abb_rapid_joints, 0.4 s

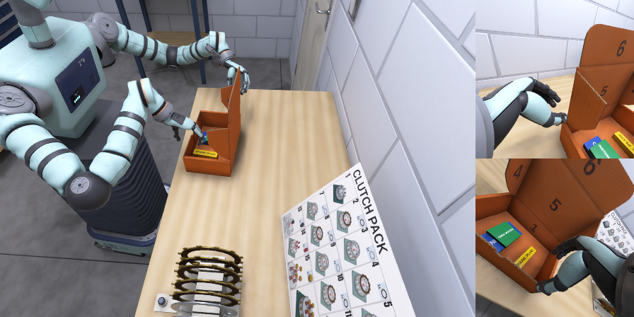R joints 71 45 -53 123 88 -126 125, 472 -82 124, 1 0 -100, 100 -2 1, 59, tips 13 3 104, 18 75 106, 3 75 105. L joints 42 39 -10 100 86 -72 65, 587 148 159, 3 -77 -64, -100 2 -7, 22, tips 12 -23 105, 18 -58 106, 3 -57 106. Torso joints 230. Base. Camera 737 -638 745, -12 63 -77, 98 17 -1
T_ROB_R: MoveAbsJ [71.1,44.7,-53.2,123.5,88.1,-126.2,125.2], vmax, fine, tool0;
T_ROB_R: g_MoveTo 59.4;
T_ROB_R: Set_thumb [12.8,3.3,104.4];
T_ROB_R: Set_index [18.1,75.2,105.6];
T_ROB_R: Set_middle [3.2,75.5,105.2];
T_ROB_L: MoveAbsJ [42.4,39.3,-9.7,99.8,85.8,-72.4,65.1], vmax, fine, tool0;
T_ROB_L: g_MoveTo 22.3;
T_ROB_L: Set_thumb [12.0,-22.5,104.7];
T_ROB_L: Set_index [17.8,-58.0,105.7];
T_ROB_L: Set_middle [3.5,-56.8,105.6];
Set_torso [230.2];
Set_base [0.0,0.0,0.0];

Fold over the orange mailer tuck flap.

T_ROB_R: MoveAbsJ [62.1,48.3,-50.3,121.1,77.4,-116.4,112.3], vmax, fine, tool0;
T_ROB_R: g_MoveTo 59.2;
T_ROB_R: Set_thumb [13.1,3.5,104.4];
T_ROB_R: Set_index [18.1,74.6,105.6];
T_ROB_R: Set_middle [3.5,76.0,105.2];
T_ROB_L: MoveAbsJ [42.8,44.5,-5.6,110.3,80.4,-72.0,63.1], vmax, fine, tool0;
T_ROB_L: g_MoveTo 16.6;
T_ROB_L: Set_thumb [12.5,-24.5,104.7];
T_ROB_L: Set_index [17.6,-54.1,105.2];
T_ROB_L: Set_middle [3.5,-54.4,105.0];
Set_base [-0.1,-0.1,0.0];
